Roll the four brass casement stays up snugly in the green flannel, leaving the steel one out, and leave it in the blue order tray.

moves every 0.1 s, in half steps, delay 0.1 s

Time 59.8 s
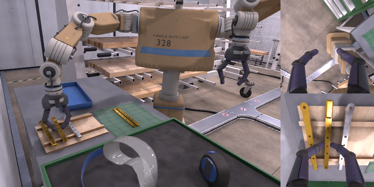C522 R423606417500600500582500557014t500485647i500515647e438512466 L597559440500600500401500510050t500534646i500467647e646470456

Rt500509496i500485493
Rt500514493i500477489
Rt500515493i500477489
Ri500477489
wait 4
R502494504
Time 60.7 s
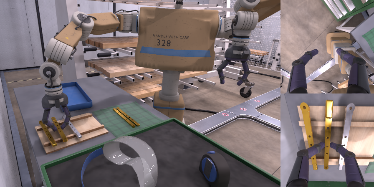C522 R422606417500600500582500557012t500486646i500514647e438513466 L597559440500600500401500510050t500534646i500467647e646470456

hold
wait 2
R504474505
R505454506
R520442514
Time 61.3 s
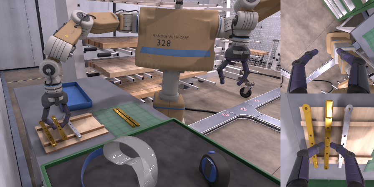C522 R422603417500600500582500557012t500486646i500514646e438511466 L597559440500600500401500510050t500534646i500467647e646470456

R536438525
R560458536
R577482546
R585496549501502498500
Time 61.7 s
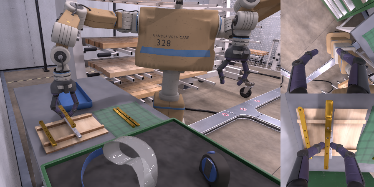C522 R432594423499600499582501557012t500486646i500514646e430502472 L597559440500600500401500510050t500534646i500467647e646470456

R587498550
R589498551
R585500549
R585500549e515494486
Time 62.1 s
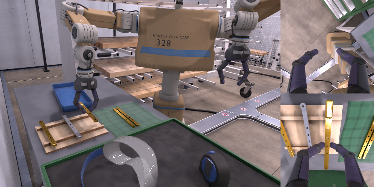C522 R450594433499600499583501556012t500486646i500514646e426502476 L597559440500600500401500510050t500534646i500467647e646470456

R587500550e525490478
R587498550
R582500550
R571498542501502498500
